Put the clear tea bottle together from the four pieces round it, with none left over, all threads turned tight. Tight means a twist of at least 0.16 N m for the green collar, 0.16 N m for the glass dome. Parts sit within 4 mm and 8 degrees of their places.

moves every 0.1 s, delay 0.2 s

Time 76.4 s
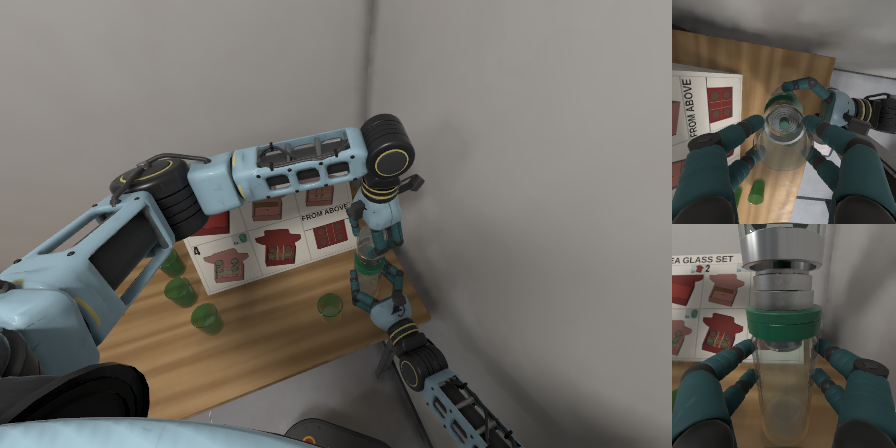C553 R511653332460505592592500540058t519464630i519538631m481538631r481464631e560616218 L511620334500600500548500412039t519527630i519472630m481471631r481528631e432571312 E516552

L497502498500501499500i502537483m502538484r502463484
L497505498500502499500i502537483m502538484r502463484
L497508499i502537483m502538484r502463484
L497509499500502500500i502537483m502537484r502463484
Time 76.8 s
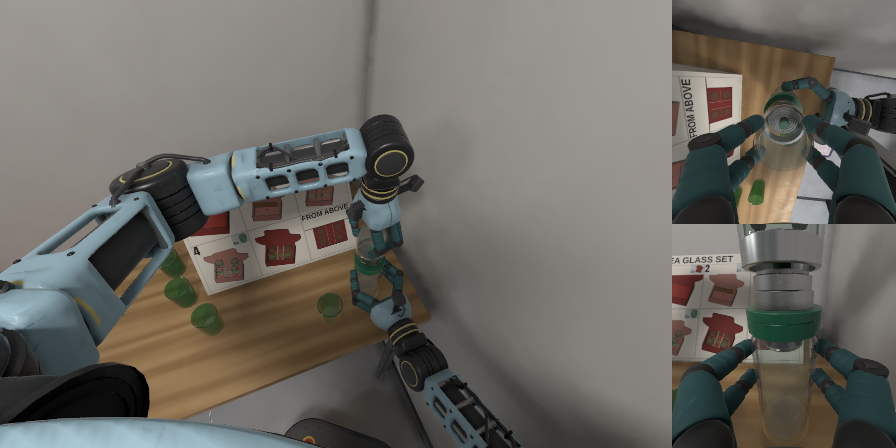C553 R511653332460505592592500540058t519464630i519538631m481538631r481464631e560616218 L511620334500600500547500412039t519527630i519472630m481471631r481528631e431571312 E516552

L497508498500502500500i502537483m502537484r502463484
L498506498500509500500i502537483m502538484r502463484
L498505498500516500500i502537483m502538484r502463484e522495502
L498504498500521500500i502537483m502538484r502463484
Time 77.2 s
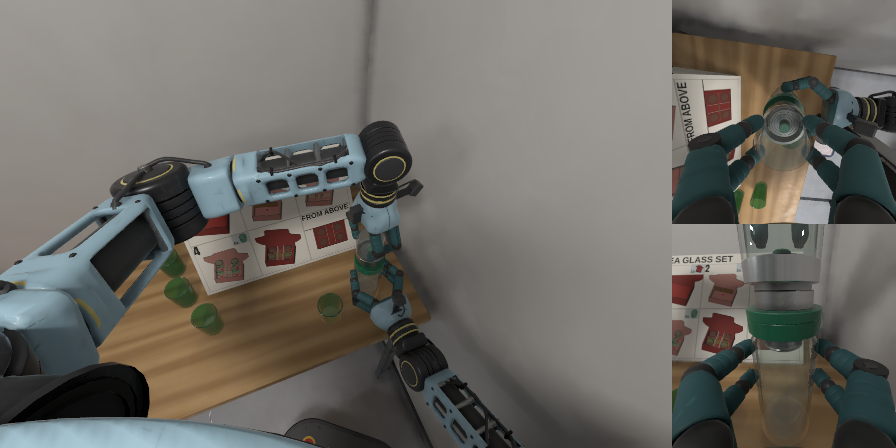C553 R511653332460505592592500540058t519464630i519538631m481538631r481464631e560616218 L511623334500600500543500410039t519527630i519472630m481471631r481528631e431572312 E516552

L498502499500521500500i502537483m502537483r502463484
L497501499500515500500i502537483m502537483r502463484
L498501499500508499500i502537483m502537484r502463484
Li502537483m502537484r502463484
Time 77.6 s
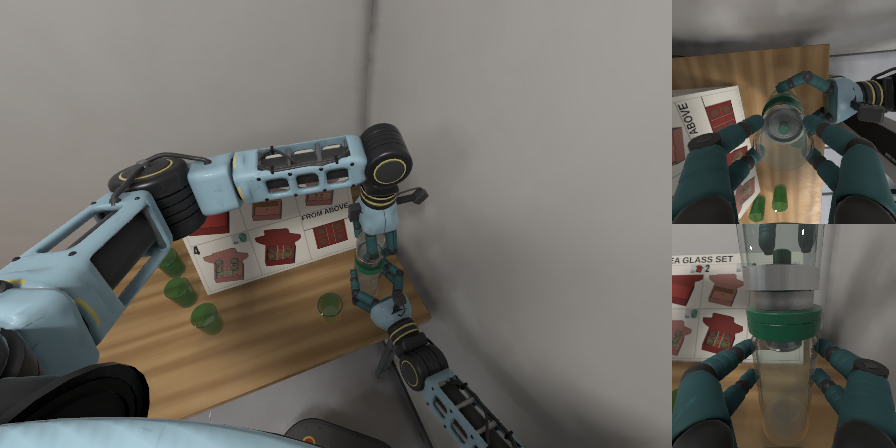C553 R511653332461505592592500540058t519464630i519538631m481539631r481464631e560616218 L511623334500600500521500402039t519527630i519472630m481471630r481528631e431570313 E516552

Li502537483m502537484r502463484
Li502537483m502537484r502463484
L498501498500500500500i502537483m502537484r502463484
L498502498500504500500i502537483m502537484r502463484
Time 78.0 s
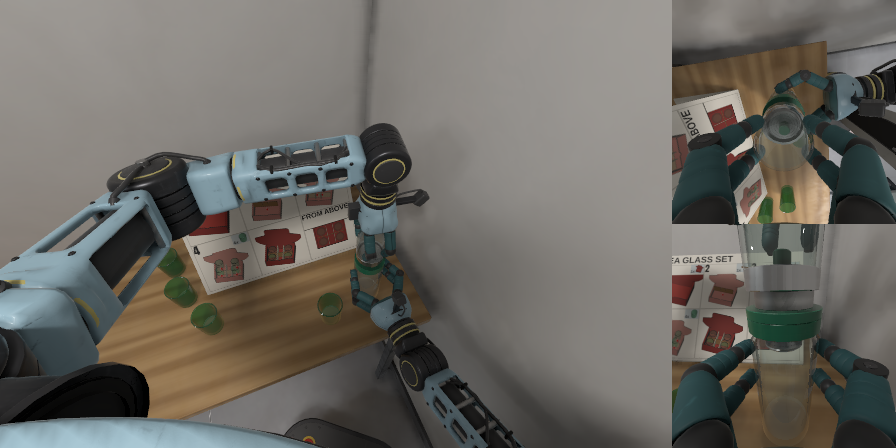C553 R511653332461505592592500540058t519464630i519538631m481539631r481464631e560616218 L511623334500600500519500402039t519527630i519472630m481471630r481528631e431570313 E516552

L498502499500510500500i502537483m502537484r502463484
L498502499500516500500i502537483m502537484r502463484
L499502499500520500500i502537483m502537484r502463484
L499501499500521500500i502537483m502537484r502463484
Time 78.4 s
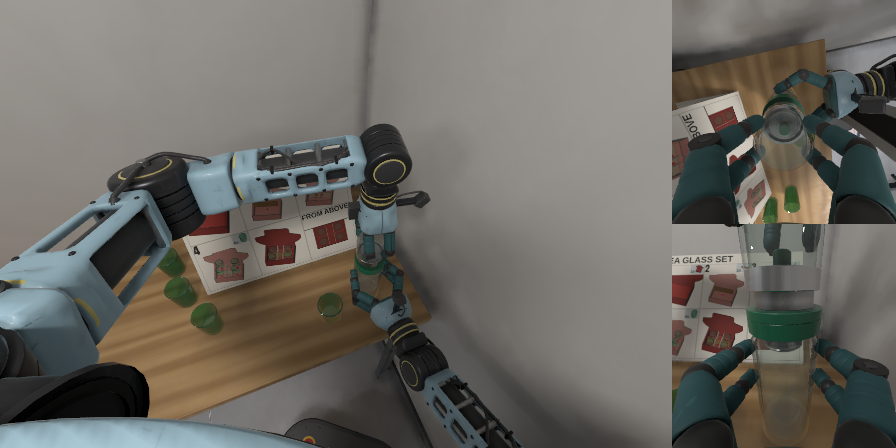C553 R511653332461505592592500540058t519464630i519538631m481538631r481464631e560616218 L511624334500600500510500400039t519527630i519472630m481471630r481528631e431570313 E516552

L499501499500521500500i502537483m502537484r502463484
L498501499500517500500i502537483m502537484r502463484
Li502537483m502537484r502463484
Li502537483m502537484r502463484
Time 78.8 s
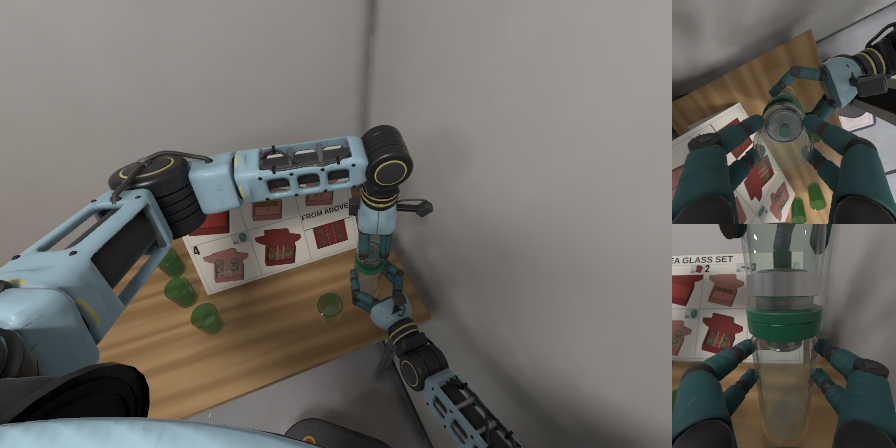C553 R511653332461505592592500539058t519464630i519538631m481538631r481464631e560616218 L511624334500600500486500401039t519527630i519472630m481471630r481528631e432570313 E516552

Li502537483m502537484r502463484
Li502537483m502537484r502463484
Li502537483m502537484r502463484
L498500499500502499500i502537483m502537484r502463484
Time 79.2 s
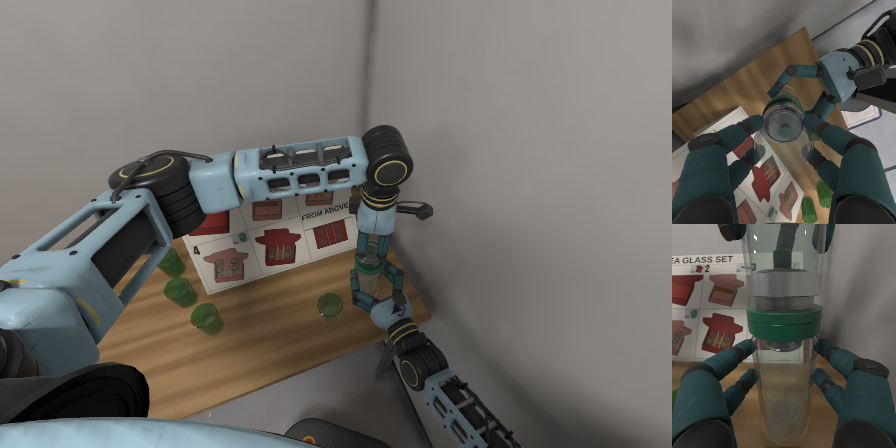C553 R511653332461505592592500539058t519464630i519538631m481538631r481464631e560616218 L511624334500600500483500402039t519527630i519472630m481471630r481528631e432570313 E516552

L497501498500508499500i502537483m502537484r502463484
L495502497500518500500i502537483m502537484r502463484
L495503497500535500500i502537483m502537484r502463484
L496504497500551500500i502537483m502537483r502463484
